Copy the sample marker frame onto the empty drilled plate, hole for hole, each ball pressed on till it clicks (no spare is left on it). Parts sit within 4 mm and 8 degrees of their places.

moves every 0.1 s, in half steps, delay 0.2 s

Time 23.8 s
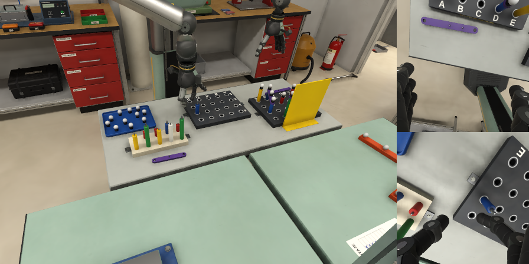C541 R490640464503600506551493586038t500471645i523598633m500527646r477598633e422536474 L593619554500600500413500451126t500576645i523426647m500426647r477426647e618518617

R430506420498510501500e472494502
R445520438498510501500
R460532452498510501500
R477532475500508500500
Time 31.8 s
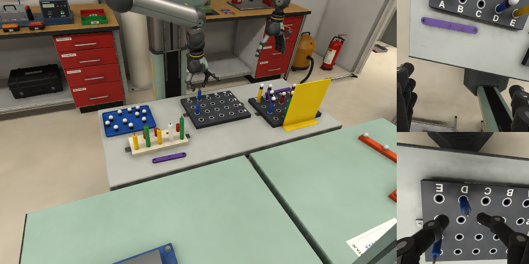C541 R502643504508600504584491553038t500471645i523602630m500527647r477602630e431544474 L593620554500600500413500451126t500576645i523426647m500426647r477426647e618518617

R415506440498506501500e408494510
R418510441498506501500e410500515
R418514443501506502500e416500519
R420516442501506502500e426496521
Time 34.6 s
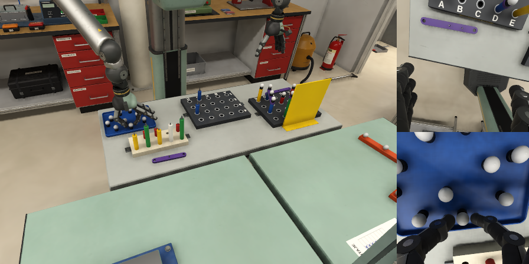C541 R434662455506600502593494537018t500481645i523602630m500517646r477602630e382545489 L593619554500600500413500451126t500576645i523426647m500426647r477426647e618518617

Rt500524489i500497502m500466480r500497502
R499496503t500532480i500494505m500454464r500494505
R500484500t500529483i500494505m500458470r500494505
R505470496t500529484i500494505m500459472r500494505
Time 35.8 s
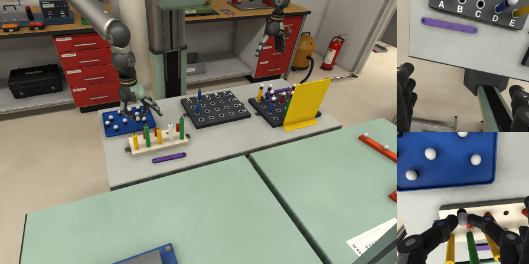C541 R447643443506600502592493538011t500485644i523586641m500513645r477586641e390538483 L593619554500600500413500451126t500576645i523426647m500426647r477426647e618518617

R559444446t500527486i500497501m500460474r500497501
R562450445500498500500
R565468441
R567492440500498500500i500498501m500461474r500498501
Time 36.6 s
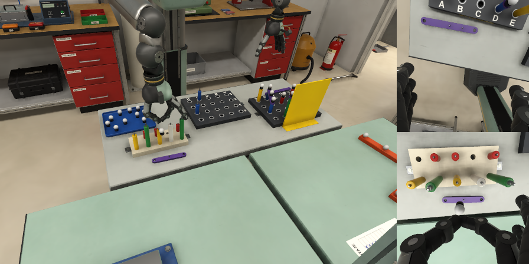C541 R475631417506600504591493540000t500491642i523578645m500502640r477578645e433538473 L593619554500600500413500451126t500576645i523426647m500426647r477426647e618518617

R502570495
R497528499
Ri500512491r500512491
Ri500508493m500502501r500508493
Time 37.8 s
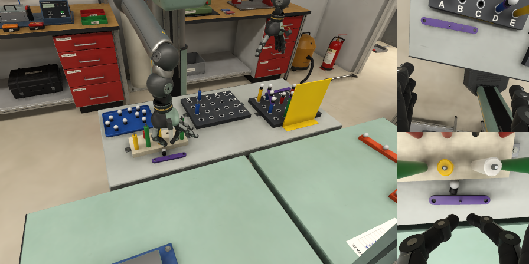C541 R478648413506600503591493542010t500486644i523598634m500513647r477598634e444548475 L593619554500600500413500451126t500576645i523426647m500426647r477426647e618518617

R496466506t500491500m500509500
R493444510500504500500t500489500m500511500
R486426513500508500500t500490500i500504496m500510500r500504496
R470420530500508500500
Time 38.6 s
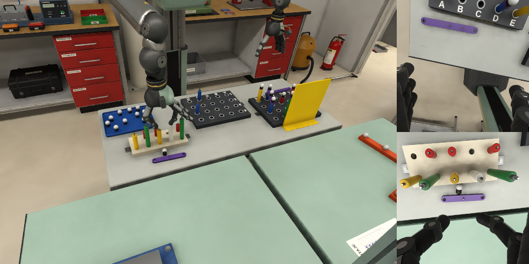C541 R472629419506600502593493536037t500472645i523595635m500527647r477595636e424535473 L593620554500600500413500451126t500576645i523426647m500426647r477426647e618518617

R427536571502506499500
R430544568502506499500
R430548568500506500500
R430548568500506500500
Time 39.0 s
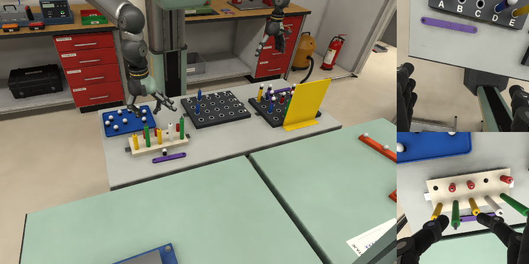C541 R456632434506600502595494532038t500471645i523595635m500527647r477595635e400535479 L593619554500600500413500451126t500576645i523426647m500426647r477426647e618518617

R430548568502506499500
R428550569500506500500
R431552565500508500500
R442546556500508500500
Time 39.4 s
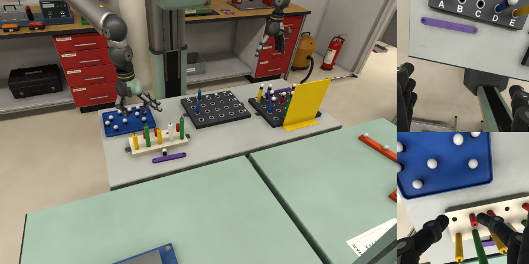C541 R441642448506600502596493527038t500471645i523595635m500527647r477595636e383539487 L593619554500600500413500451126t500576645i523426647m500426647r477426647e618518617

R453538546500506500500
R470528530500504500500
R483522517500504500500
R493510508
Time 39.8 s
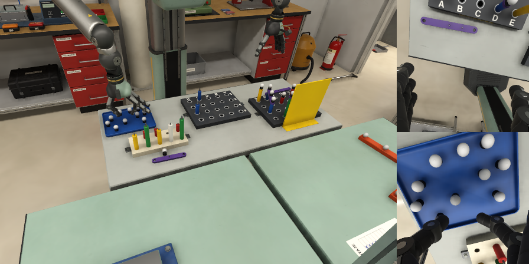C541 R427654461506600501597494522038t500471645i523595635m500527647r477595635e371542497 L593619554500600500413500451126t500576645i523426647m500426647r477426647e618518617

hold
hold
R503520503t500501500i500507494m500498500r500507494e514502487
R503540503t500505500m500495500e522508481
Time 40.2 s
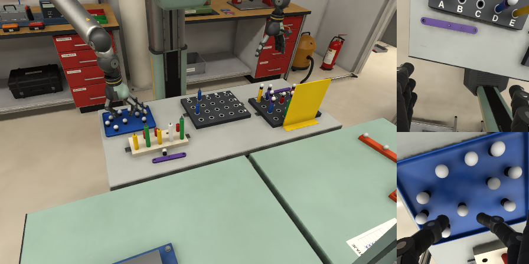C541 R426656462506600501598494520038t500471645i523595635m500527647r477595636e371543497 L593619554500600500413500451126t500576645i523426647m500426647r477426647e618518617

R502532499t500508500i500507494m500492500r500507494
R500514500t500511500m500489500
Rm500493500
Rt500509497i500501499m500486495r500501499
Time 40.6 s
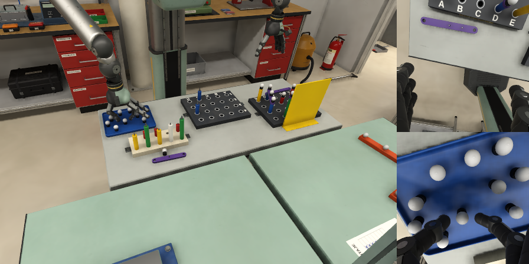C541 R426662462506600501598494520031t500475645i523599632m500523647r477599632e373544495 L593619554500600500413500451126t500576645i523426647m500426647r477426647e618518617

Rt500500501i500502498m500499500r500502498
R501498502t500505498m500492497
Rt500519492i500500499m500473487r500500499
R501496502t500532482i500497503m500456470r500497502
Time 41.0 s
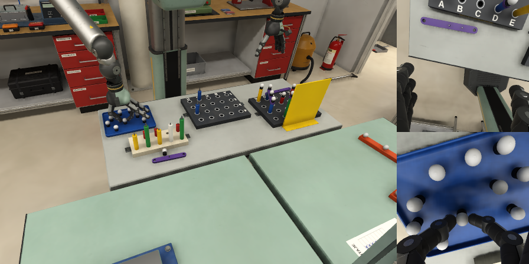C541 R426662462506600501598494520015t500482644i523600632m500515646r477600632e373544495 L593619554500600500413500451126t500576645i523426647m500426647r477426647e618518617

R502486499t500534479i500494505m500454465r500494505
R508472494t500533481i500494504m500456467r500495504
R524460480500498500500t500531482i500494504m500457469r500496503
R541450465500496500500t500530483i500495503m500458470r500497502
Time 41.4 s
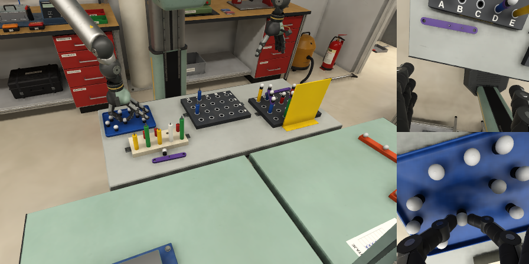C541 R427661462506600501598494520011t500484644i523596635m500513645r477594636e373544495 L593619554500600500413500451126t500576645i523426647m500426647r477426647e618518617

R555444452500494500500t500529484i500493504m500458471r500497502
R564442444500494500500i500493504m500459472
R565442441500494500500i500493504r500498501
R567440440500494500500i500494503e568480457
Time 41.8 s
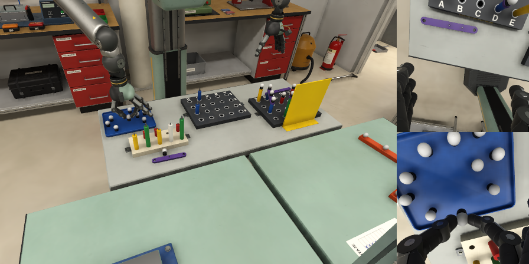C541 R435651455507600501597493523011t500484643i523589639m500513645r477590639e378542491 L593619554500600500413500451126t500576645i523426647m500426647r477426647e618518617

R567442440500494500500t500528484i500495503r500498501e576472458
R565442441500492500500i500496502m500459473r500497502e576476460
R565444441500492500500e582480467
R567448440500494500500
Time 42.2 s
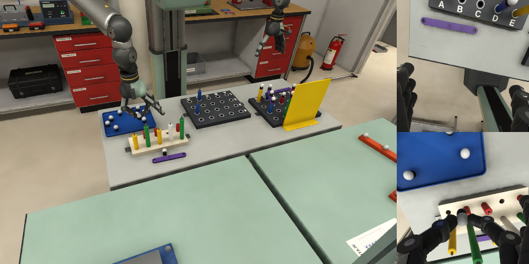C541 R449639441507600502596493527011t500484643i523582644m500513645r477588641e392537482 L593619554500600500413500451126t500576645i523426647m500426647r477426647e618518617

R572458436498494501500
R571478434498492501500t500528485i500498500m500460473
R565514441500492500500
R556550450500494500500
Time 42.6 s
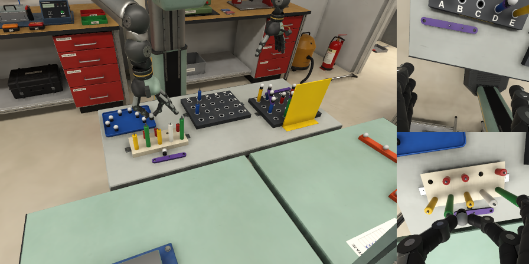C541 R464628427506600502594493532011t500484643i523579645m500513645r477585642e410533476 L593619554500600500413500451126t500576645i523426647m500426647r477426647e618518617

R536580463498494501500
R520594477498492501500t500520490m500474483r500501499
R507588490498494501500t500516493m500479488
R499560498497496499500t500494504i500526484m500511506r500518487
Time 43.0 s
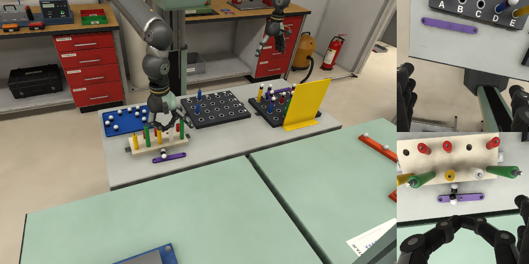C541 R477640415506600504592493538000t500491641i523577645m500502640r477585642e440544474 L593620554500600500413500451126t500576645i523426647m500426647r477426647e618518617

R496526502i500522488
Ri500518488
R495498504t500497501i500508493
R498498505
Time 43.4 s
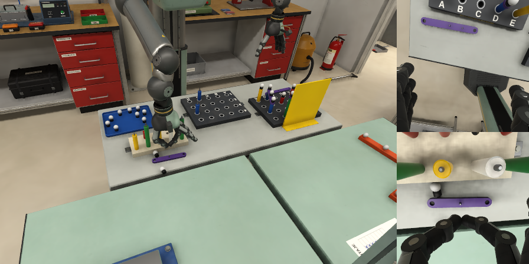C541 R478651414506600503591493541001t500488644i523595636m500507645r477597634e445550476 L593619554500600500413500451126t500576645i523426647m500426647r477426647e618518617

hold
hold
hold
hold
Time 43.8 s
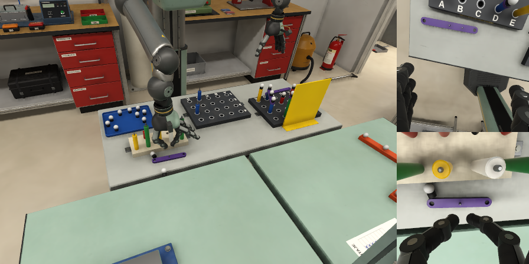C541 R479651414506600503591493540009t500486645i523602629m500513646r477602629e445550476 L593619554500600500413500451126t500576645i523426647m500426647r477426647e618518617

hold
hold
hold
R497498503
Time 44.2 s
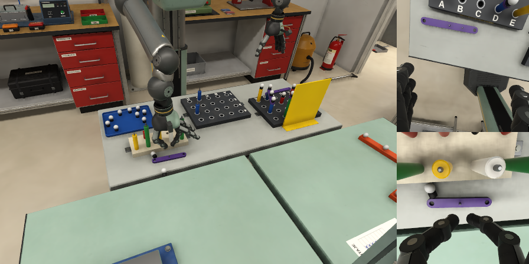C541 R479651414506600503591493540009t500485645i523602629m500513646r477602629e445550476 L593619554500600500413500451126t500576645i523426647m500426647r477426647e618518617

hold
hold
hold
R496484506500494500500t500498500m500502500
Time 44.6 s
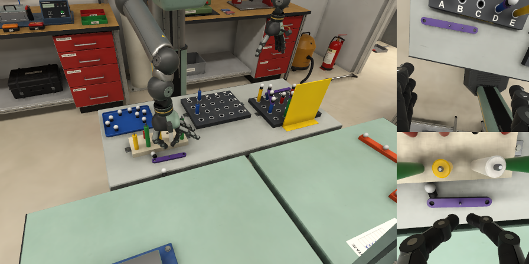C541 R479651413506600503591493540009t500485645i523602629m500513646r477602629e445551476 L593619554500600500413500451126t500576645i523426647m500426647r477426647e618518617

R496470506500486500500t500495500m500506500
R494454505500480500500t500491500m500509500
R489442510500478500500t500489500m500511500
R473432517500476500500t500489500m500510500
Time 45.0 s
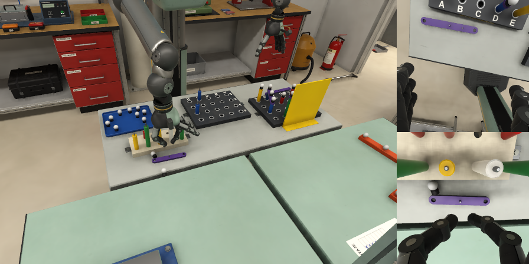C541 R478647414506600503588493546015t500483645i523602629m500516646r477602629e443548475 L593619554500600500413500451126t500576645i523426647m500426647r477426647e618518617

R456436525500476500500
R440456532500476500500t500496500
R431478536502476499500
R433494536502476499500
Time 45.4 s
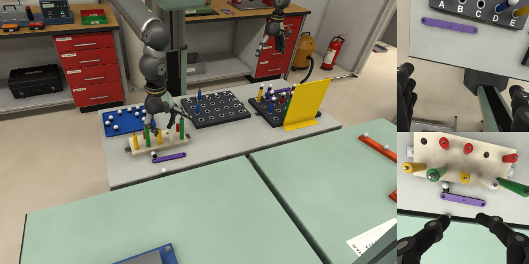C541 R470633418505600504577494564037t500472645i523602629m500526647r477602629e426536473 L593619554500600500413500451126t500576645i523426647m500426647r477426647e618518617

R445504530500476500500
R466510518500480500500
R483512510501484502500
hold
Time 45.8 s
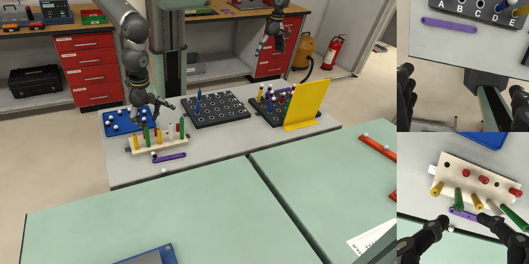C541 R458633424505600505566493575038t500472645i523602629m500527647r477602629e414534475 L593619554500600500413500451126t500576645i523426647m500426647r477426647e618518617

R500500504500498500500
hold
R497498503
hold
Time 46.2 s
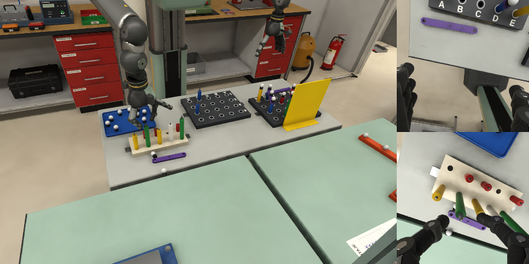C541 R457635425504600506562493578038t500472645i523602629m500527647r477602629e412534475 L593620554500600500413500451126t500576645i523426647m500426647r477426647e618518617

hold
R500516500t500503500m500497500
R500532500t500505500m500495500
R498530501
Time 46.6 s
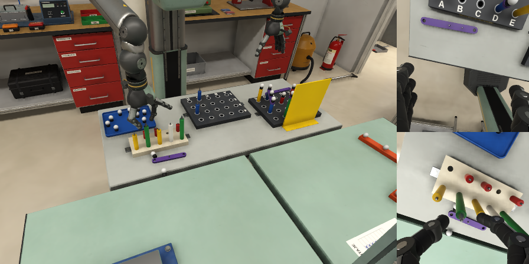C541 R457635425504600505562493578037t500472645i523602629m500527647r477602629e412534475 L593619554500600500413500451126t500576645i523426647m500426647r477426647e618518617

R498518501t500505500m500495500
Rt500505500m500495500
Rt500505500m500495500
Rt500505500m500495500
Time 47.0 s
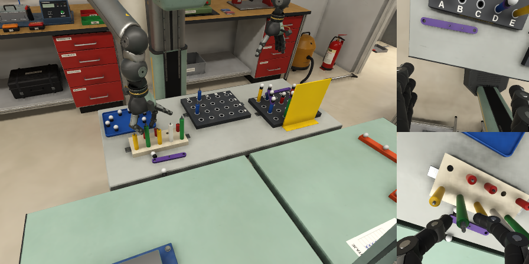C541 R457641424504600506562493578026t500477645i523602629m500521647r477602629e414538475 L593619554500600500413500451126t500576645i523426647m500426647r477426647e618518617

Rt500505500m500495500
Rt500505500m500495500
Rt500505500m500495500
Rt500501500m500499500
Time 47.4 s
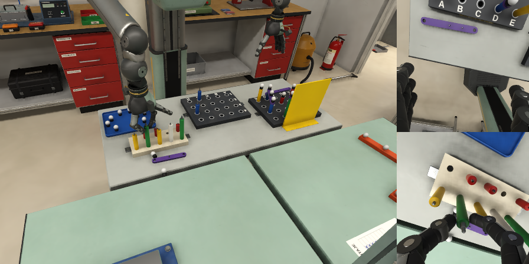C541 R457641424504600505562493578016t500482645i523602629m500516647r477602629e414538475 L593619554500600500413500451126t500576645i523426647m500426647r477426647e618518617

Rt500505498i500498502m500490496r500498502
R499486503t500511495i500495504m500481491r500494505
R499468503t500515493i500494505m500476488
R499446503i500494505m500478489r500494505e498466501
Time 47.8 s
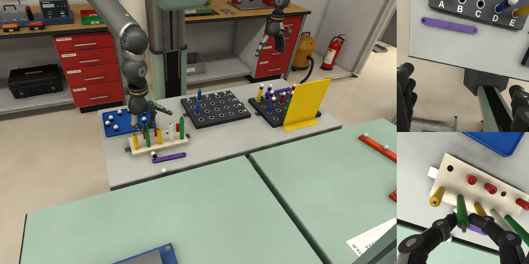C541 R457641424504600506562493578013t500484645i523602630m500514647r477602630e414537475 L593619554500600500413500451126t500576645i523426647m500426647r477426647e618518617

R500428504t500515493i500494505m500477489r500494505
R503412507500498500500i500493505r500494505
R512402512500496500500t500515494i500493505r500493505
R529410524500496500500i500493504e512448503
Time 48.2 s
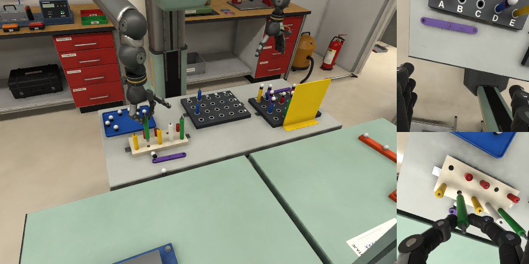C541 R457628424504600505562493578011t500485644i523595635m500513646r477595636e412531475 L593619554500600500413500451126t500576645i523426647m500426647r477426647e618519617

R546430538501496502500i500493504e517454503
R563466550501494502500i500493504r500498501e526474499
R572504559502494499500i500493504r500498501e531498495
R575520562502496499500i500493504r500497502
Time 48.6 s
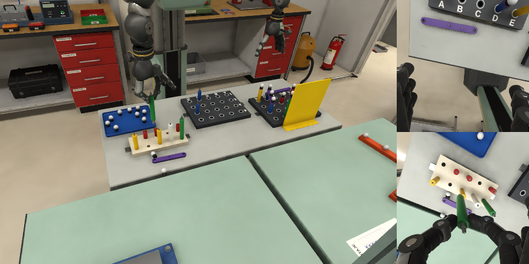C541 R465611430504600505559494580011t500485644i523586641m500513646r477589640e411521477 L593619554500600500413500451126t500576645i523426647m500426647r477426647e618518617

R575524562500496500500r500496502
R575524562500494500500
R573524563502494499500
R575524562502496499500i500499500r500498501
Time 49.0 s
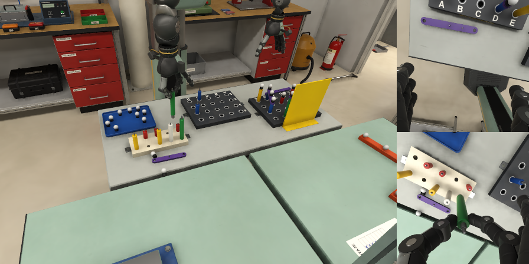C541 R482616443503600505556494582011t500485644i523579645m500513646r477585642e417521475 L593619554500600500413500451126t500576645i523426647m500426647r477426647e618518617

R576524564500496500500r500497501e562510496
R575524562499494498500
R574524560499494498500
R573526563502494499500r500497501
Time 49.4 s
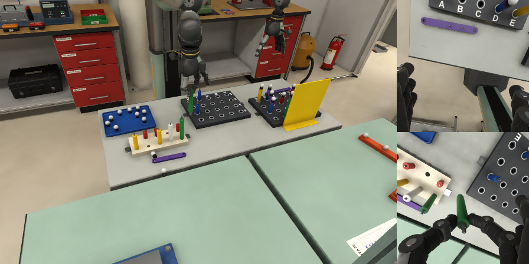C541 R498621456502600506553494585011t500485644i523578645m500513646r477582644e429524474 L593619554500600500413500451126t500576645i523426647m500426647r477426647e618518617

R572526561
R558530548500496500500
R542534538499494498500
R523530522
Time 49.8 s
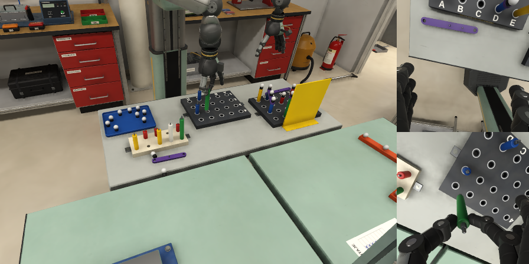C541 R516629470502600506549494587011t500485644i523578645m500513646r477579645e446530475 L593619554500600500413500451126t500576645i523426647m500426647r477426647e618518617

R507522510502496499500
R499510503
Re507496501
hold
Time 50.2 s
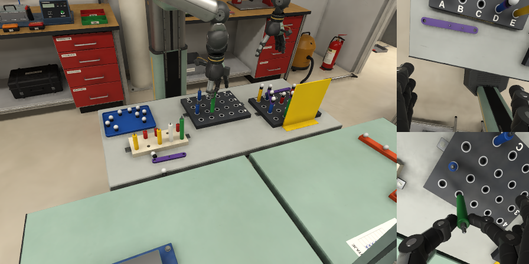C541 R519634473502600507547493588011t500485644i523578645m500513646r477578645e450533476 L593619554500600500413500451126t500576645i523426647m500426647r477426647e618518617

hold
hold
hold
R496498500
R495498498
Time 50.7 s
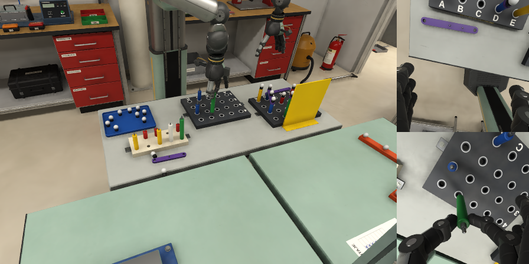C541 R520634473502600507547493588011t500485644i523578645m500513646r477578645e450532476 L593619554500600500413500451126t500576645i523426647m500426647r477426647e618518617

hold
hold
hold
R497504499
R497512499
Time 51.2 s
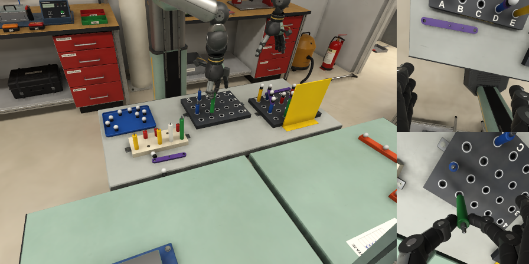C541 R519634472502600507547493588011t500485644i523578645m500513646r477578645e450532476 L593619554500600500413500451126t500576645i523426647m500426647r477426647e618518617

R497518499
R497522499
R496524502
R495524503
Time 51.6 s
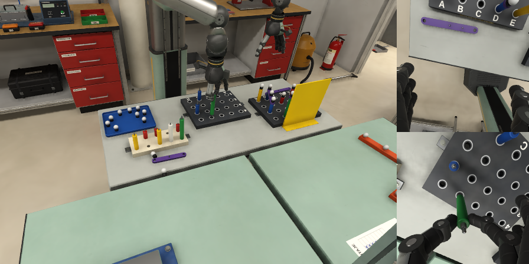C541 R519637472502600507547493588011t500485644i523578645m500513646r477578645e451534476 L593619554500600500413500451126t500576645i523426647m500426647r477426647e618518617

R496514502497500499500
hold
hold
hold
